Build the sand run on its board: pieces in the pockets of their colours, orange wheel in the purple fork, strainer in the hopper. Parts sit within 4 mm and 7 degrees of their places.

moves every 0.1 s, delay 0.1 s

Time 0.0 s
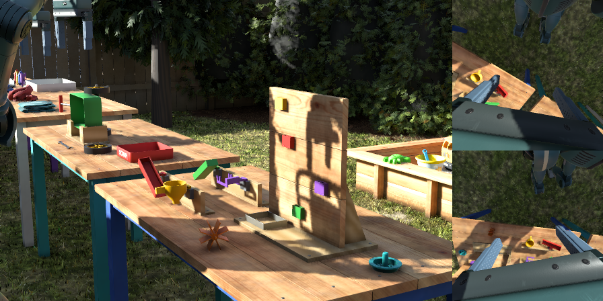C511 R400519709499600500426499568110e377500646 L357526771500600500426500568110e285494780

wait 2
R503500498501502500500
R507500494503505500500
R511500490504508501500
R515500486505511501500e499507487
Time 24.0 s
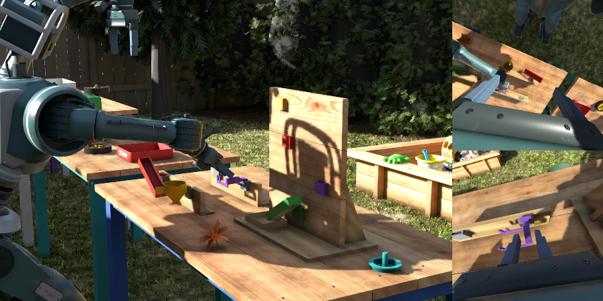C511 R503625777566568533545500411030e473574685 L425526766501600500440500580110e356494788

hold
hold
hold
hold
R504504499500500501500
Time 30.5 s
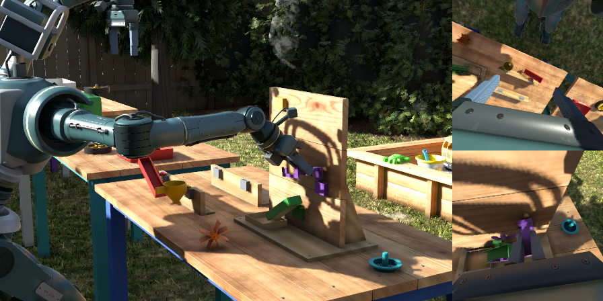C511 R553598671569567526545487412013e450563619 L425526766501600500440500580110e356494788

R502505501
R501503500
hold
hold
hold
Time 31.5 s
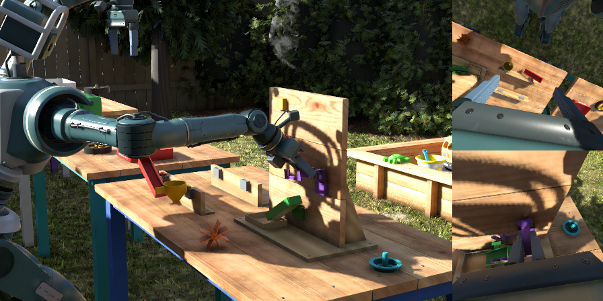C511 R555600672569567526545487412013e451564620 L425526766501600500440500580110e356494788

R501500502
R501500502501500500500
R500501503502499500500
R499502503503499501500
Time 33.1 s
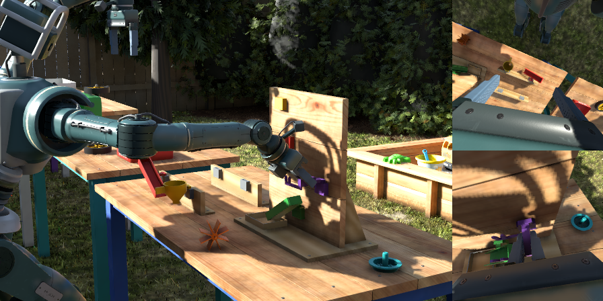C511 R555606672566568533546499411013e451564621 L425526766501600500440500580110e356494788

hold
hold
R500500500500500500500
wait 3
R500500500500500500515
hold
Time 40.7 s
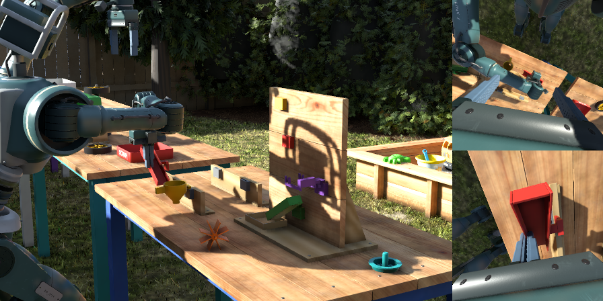C511 R437620794501600503589498545002e460568722 L425526766501600500440500580110e356493788

R531470475503500501500
R536468472503500501500
R538469470503500502500
R538472470503500502500
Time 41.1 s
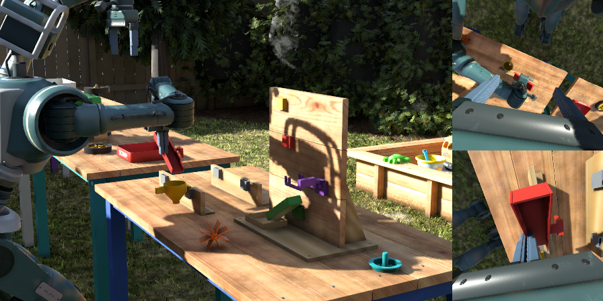C511 R452606783499600508589497545002e468562709 L425526766501600500440500580110e356493788

R534477473502500501500
R528482479502500501500
R520488486
R512493491
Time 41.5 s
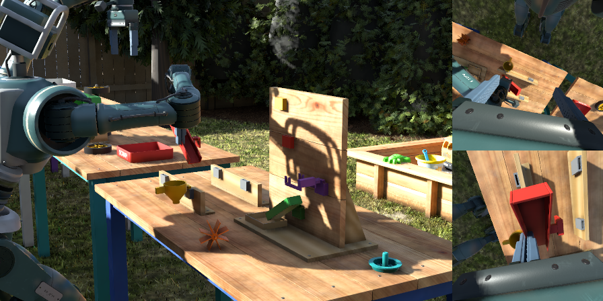C511 R466597772497599512589498545002e473559694 L425526766501600500440500580110e356493788

R506497496500500500500
hold
R500500500
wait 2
B500498500
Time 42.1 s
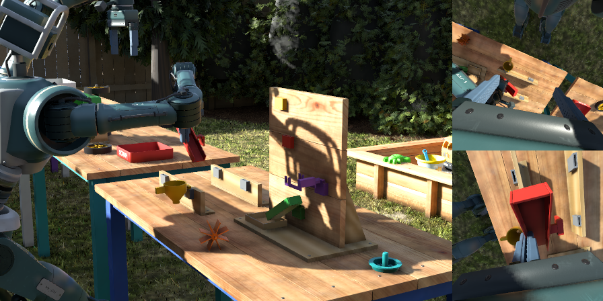C511 R468596771496599512589498545002e473559691 L425526766501600500440500580110e356493788

B500493500
B500488500
B499484500
B499480500
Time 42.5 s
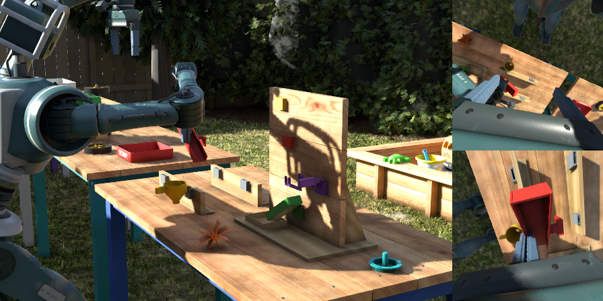C511 R469596769496599512589498545002e475559689 L426526764501600500440500580110e357493786

B499476500
B499472500
B499469500
B499467500
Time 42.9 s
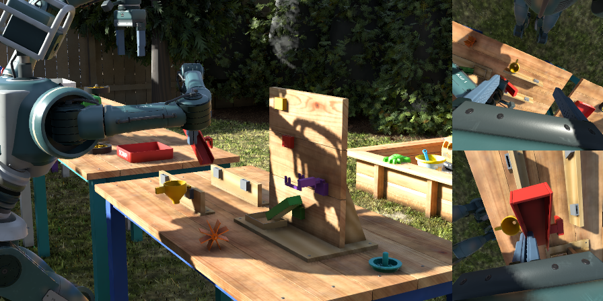C511 R475596760496599512589498545002e481559681 L432526755501600500440500580110e363493778

B499465500
B499464500
B499463501
B499463501
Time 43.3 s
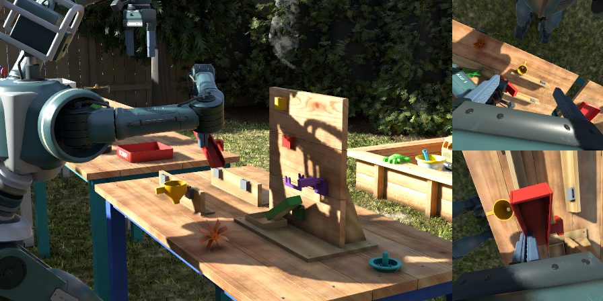C511 R484596748496599512589498545002e489559668 L441526743501600500440500580110e372493765

B499464500
B499466500
B499467500
B500469500
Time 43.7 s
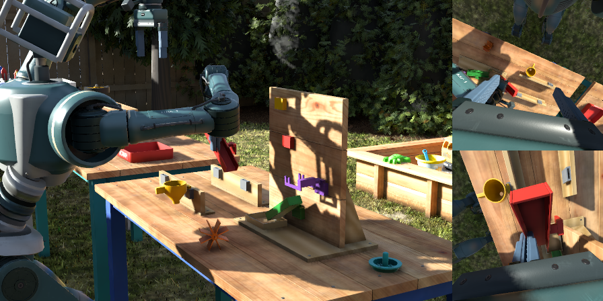C511 R493596735496599512589498545002e499559655 L450526730500600500440500580110e381493752

B500472500
B499476500
B499480500
B499484500
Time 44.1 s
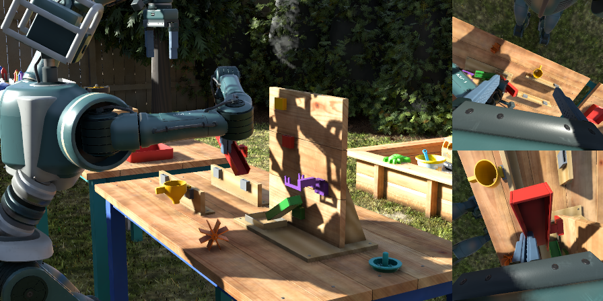C511 R501596725496599512589498545002e506559645 L458526720500600500440500580110e388493742

B500488500
B500493500
hold
hold
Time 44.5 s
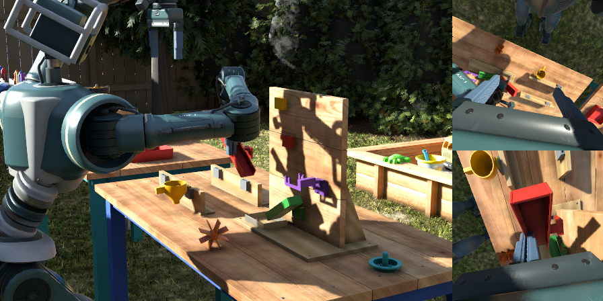C511 R504596720496599512589498545002e509559641 L461526715500600500440500580110e392493737

hold
hold
R501499499
R503495495
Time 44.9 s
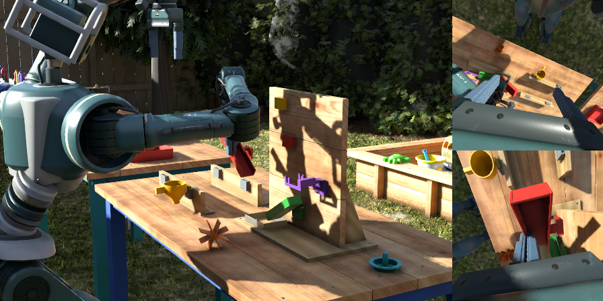C511 R504596720496599512589498545002e509559641 L461526715500600500440500580110e392493737

R507489490
R512481483
R516474476500500501500
R519469470
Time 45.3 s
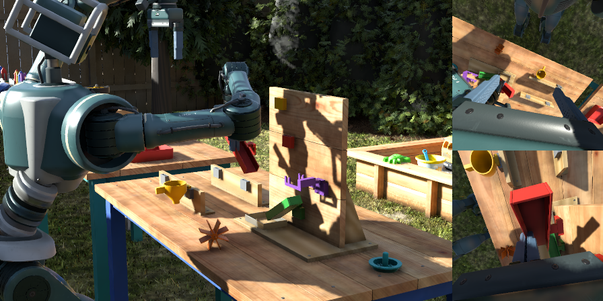C511 R507591716496599512589498545002e510557637 L461526715501600500440500580110e392493737

R521467467499500501500e499478474
R519471469e497475474
R515477475e496479478
R510485483
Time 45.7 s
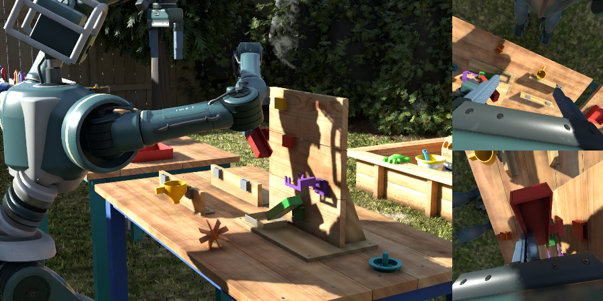C511 R515577702495599512589499545002e509549626 L461526715501600500440500580110e392494737

R506490490
R503495496
hold
R500500500
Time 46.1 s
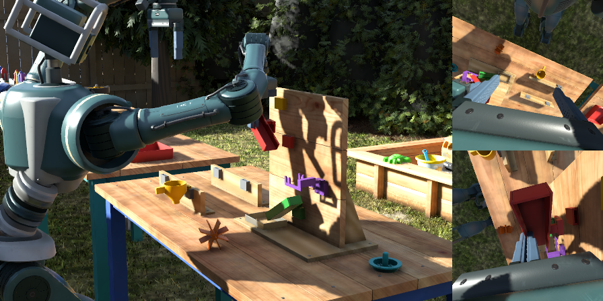C511 R519572697495599512589499545002e509545622 L461526715501600500440500580110e392494737

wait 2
R507501504
R513501508
R514501509
R513501508
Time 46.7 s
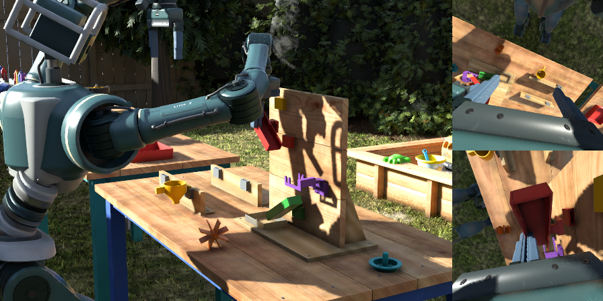C511 R521573699495599511589499545002e509545624 L461526715501600500440500580110e392494737

R511502507501499499500
R510502506
R508504504
R506506502
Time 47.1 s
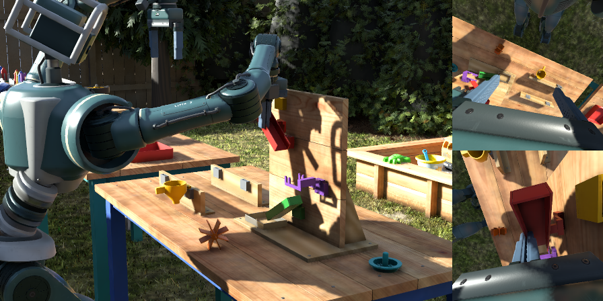C511 R527574702496599512589498546002e509545628 L461526715501600500440500580110e392494737

R504507501
R502506500
hold
R500501500
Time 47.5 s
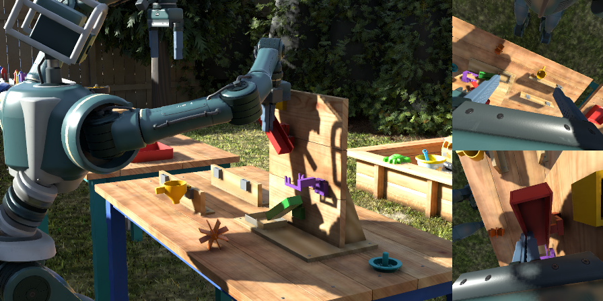C511 R528576702496599512589498546002e509547628 L461526715501600500440500580110e392494737

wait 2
R501501500
R503501501
R504501502
R503501502
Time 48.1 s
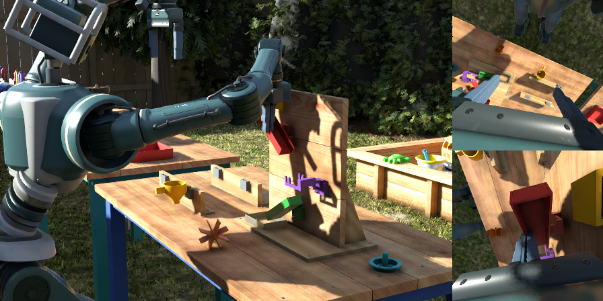C511 R529576703496599512589498546002e509547628 L461526715501600500440500580110e392494737

R502502501
R502501500
R502500500
R501501499499500500500
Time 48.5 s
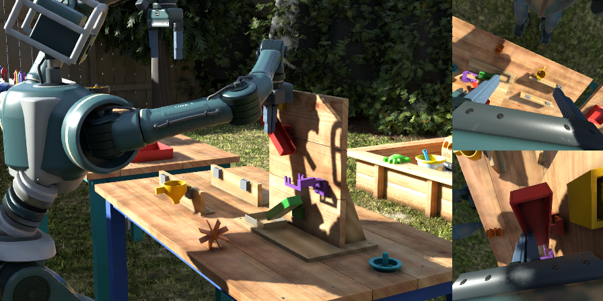C511 R530577703496599512589498546002e509547629 L461526715501600500440500580110e392494737

R501502498498501499500
R501502498497501498500
R501503499496500498500
R500503500495500498500
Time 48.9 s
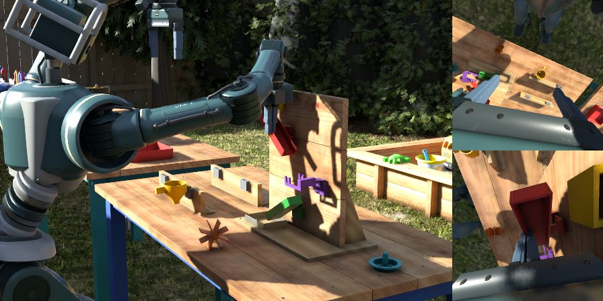C511 R530578703497599510589498545002e509547630 L461526715501600500440500580110e392494737

R499504500495500498500
R499505501496500498500
R499505501497500498500
R499505501
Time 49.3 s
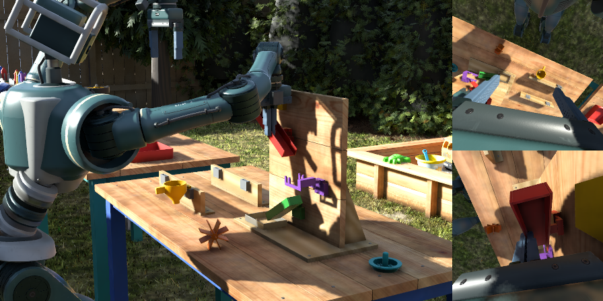C511 R530579703500600503589499546002e509546633 L461526715501600500440500580110e392494737

R500505501
R500505500
R500505500
R500505500
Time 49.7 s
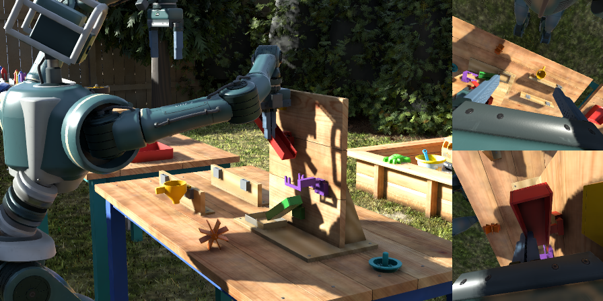C511 R530582703501600501589498546002e509547633 L461526715501600500440500580110e392494737

R500503500
hold
hold
R500502500499500500514
hold
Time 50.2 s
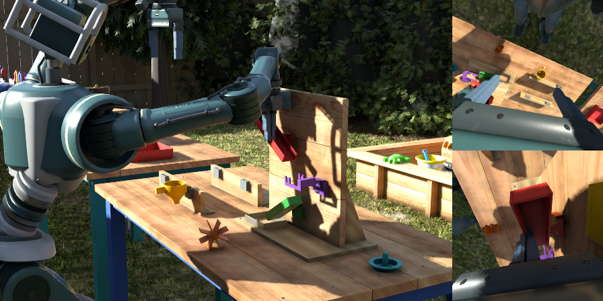C511 R530583703501600502589498546002e509547632 L461526715501600500440500580110e392494737

hold
hold
hold
hold
R499492499 L493504496
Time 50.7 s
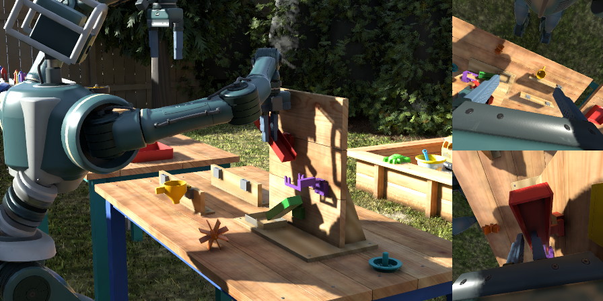C511 R530583703501600501589498546016e509547633 L461526715501600500440500580110e392494737

R497484499500500500540e497487499 L485508492
R494483498501502499540 L478511489
R491487495501504499540 L474514487e483499514
R483493489502508497540 L479512489500500501500e489502515
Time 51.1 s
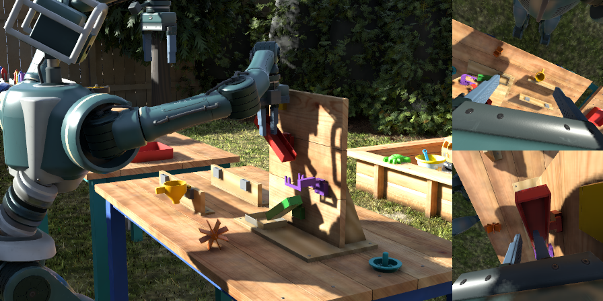C511 R529578703502600502589498545028e508544632 L455529712501600500440500580110e386492739

R474500485504513495540 L487507493e495502510
R469511483506516494540 L494503496
R467522484506518493537
R466533494507520493500
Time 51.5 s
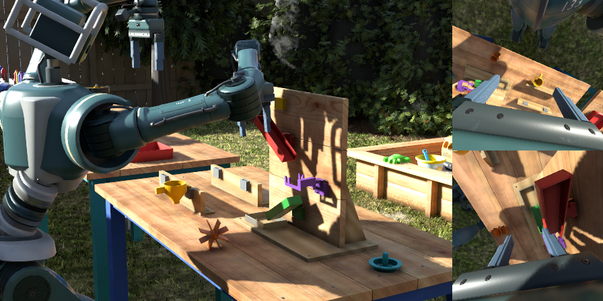C511 R518578697510599506595489528064e508544621 L448533709500600501440500580110e383493744

R466539506509522493500
R466539518510522494500
R466535526510521494500 L500500500
R465531532511521494500e502504539
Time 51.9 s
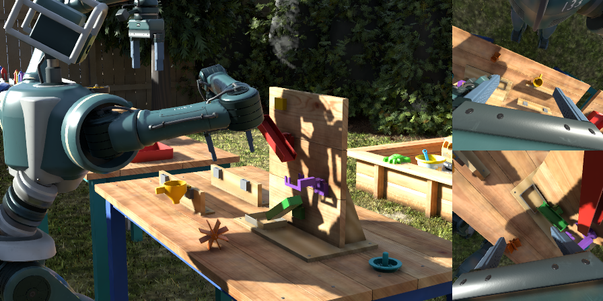C511 R503594698524596513597477495092e509549619 L449533709500600500440500580110e383493744

R464527535512521495500e498504549
R464522537513520495500e494507555
R464520538514520496500e490509556
R464518539515519496500
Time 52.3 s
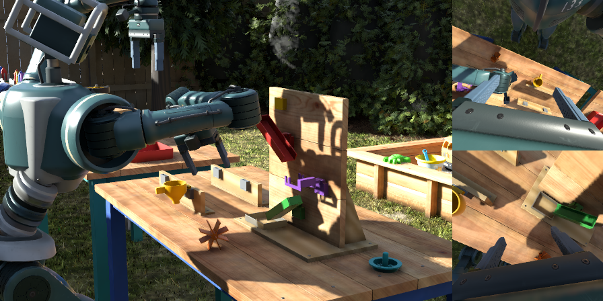C511 R488606713537591519588472461092e509551640 L448533709500600500440499580110e383493744

R463516540515519496500
R463515540515518496500
R464514541515517497500
R466514542516517497500
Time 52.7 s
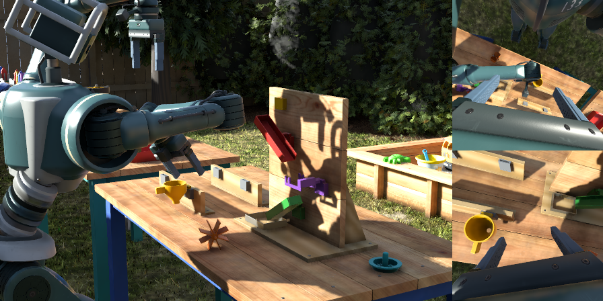C511 R471614731550583525571478433092e499557666 L448533709500600500440499580110e383493744

R469514542516516497500
R476514537515513498500
R485514531512510499500
R495513521508507499500
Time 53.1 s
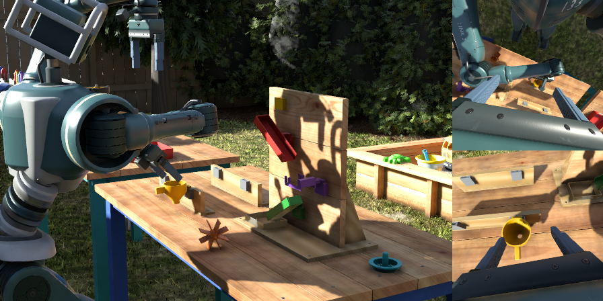C511 R458620749560574530552493415092e483565685 L448533709500600500440499580110e383493744

R502510511505504499500
R503505504503501500500
hold
hold
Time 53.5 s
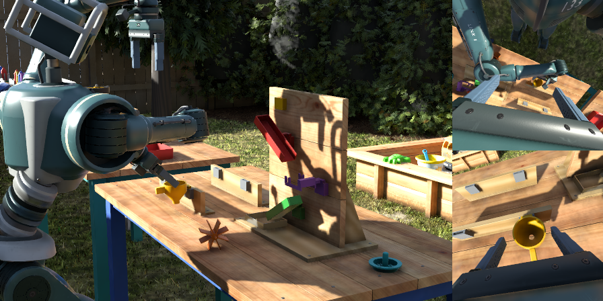C511 R457624755563571532545500411092e478569689 L449533709500600500440499580110e383493744

hold
hold
R505504499
R509508499500500501500
R510511501
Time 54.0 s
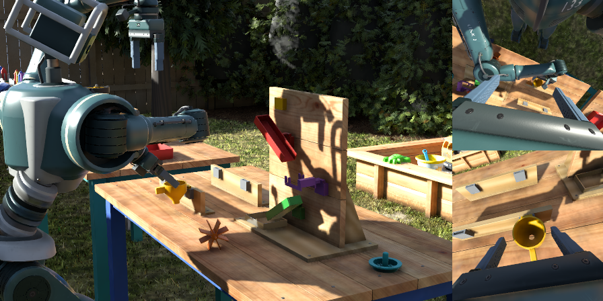C511 R458625755563571532545500411092e479569688 L448533709500600500440500580110e383493744

R509511503
R508509504
R507507503
R504504502
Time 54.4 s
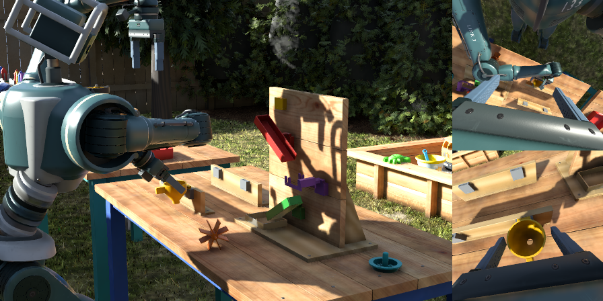C511 R462629756562571532545501411092e480571687 L448533709500600500440500580110e383493744

hold
R500500500
R500500500500500500460
R500500500500500500460
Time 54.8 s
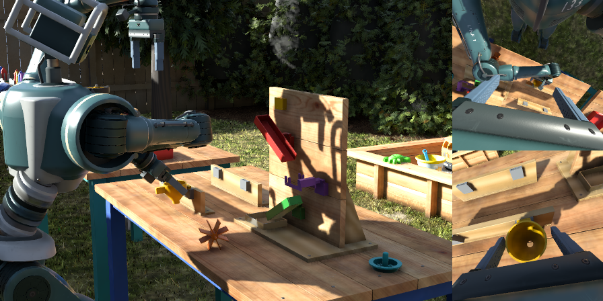C511 R463630756562571532545501411092e480572687 L448533709500600500440500580110e383493744

R500500500500500500460
R500500500500500500460
R500501499499500500490
R500501499499500500490
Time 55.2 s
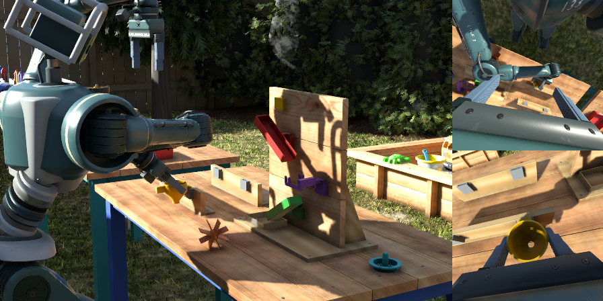C511 R463630756562571532545501411071e480572687 L448533709500600500440500580110e383493744

R500501499500500500490
hold
hold
R500501499499500500500
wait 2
R500496499
R500490499
R500484499
R500483498
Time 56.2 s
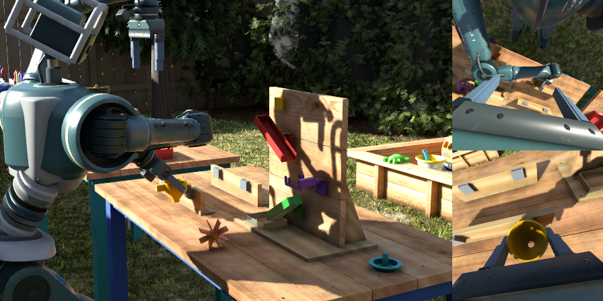C511 R463628756562572532546501411071e480571687 L449533709500600500440500580110e383493744

R501483496
R503484492500501500500
R509484485
R516484476501500500500e522487481
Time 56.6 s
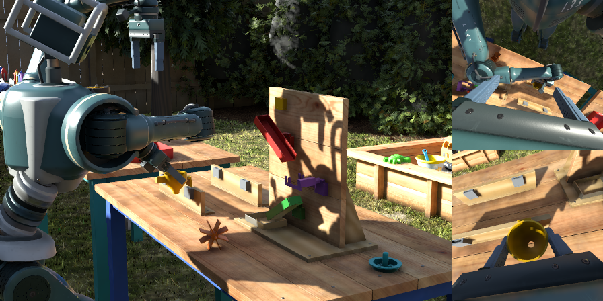C511 R464621754562572532545501411071e482567685 L448533709500600500440500580110e383493744

R521482466501500501500e529484471
R525480459
R528479456501500501500
R529478456
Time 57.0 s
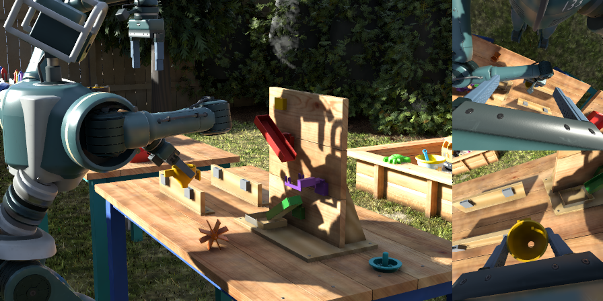C511 R472613740561572533545502411071e494561673 L449533709500600500440500580110e383492744

R529477456501501501500
R529477456
R530476457
R531474458501500501500e512485437
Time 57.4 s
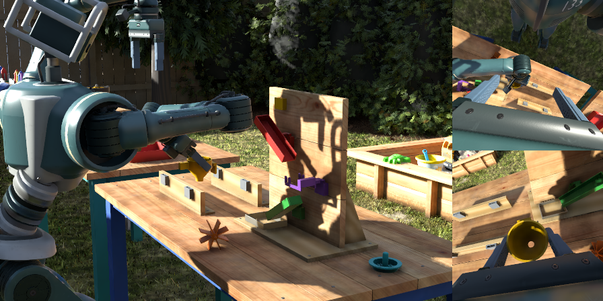C511 R485603721560572534545505411071e506555651 L449533709500600500440500580110e383492744

R531472460
R530471461
R531468464501500501500
R531466468
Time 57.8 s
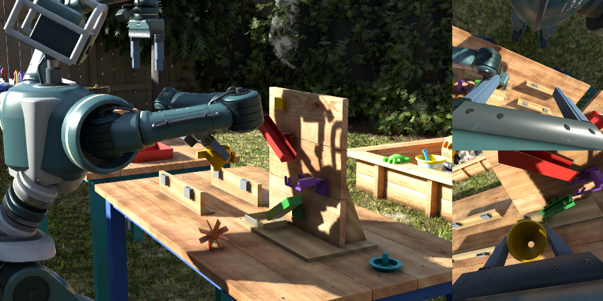C511 R498591703559572536545506411071e510550623 L449533709500600500440500580110e383493744

R530461474
R529457482501501501500e490491468
R525454495e493484486
R520453509501500501500e498482507
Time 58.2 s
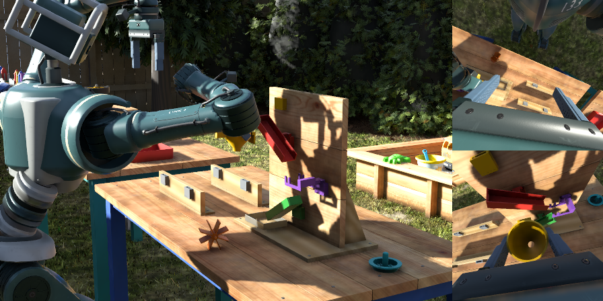C511 R512574692558573537545509411071e506548602 L448533709500600500440500580110e383493744

R513455523
R507458532501500500500
R503466534
R501474529501501500500
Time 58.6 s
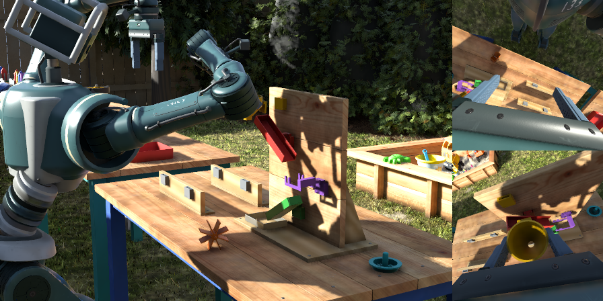C511 R518554700557573538545511411071e506539611 L449533709500600500440499580110e383493744

R500483521
R500489513501500500500
R500495505
R500499501
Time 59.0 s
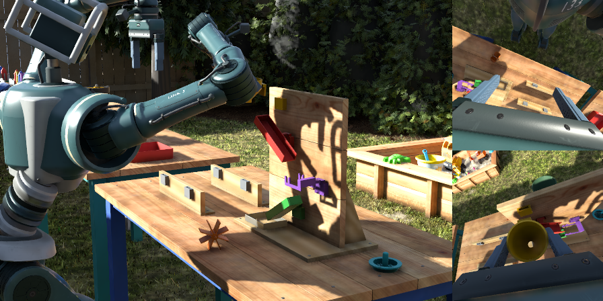C511 R518546710557573538545512411071e505534622 L448533709500600500440499580110e383493744

hold
hold
hold
R506500503501500500500
R513500507501500499500
